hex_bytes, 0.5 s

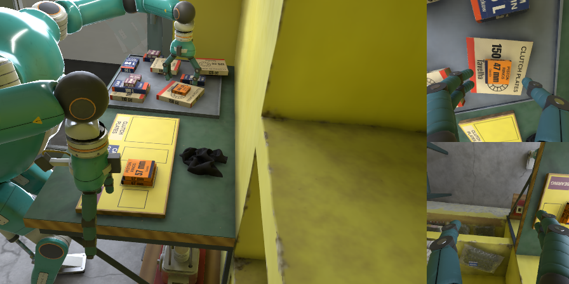R -162 489 451, 0 100 -1, -11 1 99, 126, tips 0 -75 146, 12 74 147, -12 74 147. L -64 573 1210, 0 100 -1, 94 0 -33, 84, tips 0 51 145, 12 -50 146, -12 -50 147. Base. Camera 654, 5 57 82, 100 -9 0

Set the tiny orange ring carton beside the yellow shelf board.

80080080080080080000080080080080080080080080080081380B9818008008006F58007AE80080086180180085D800800800800
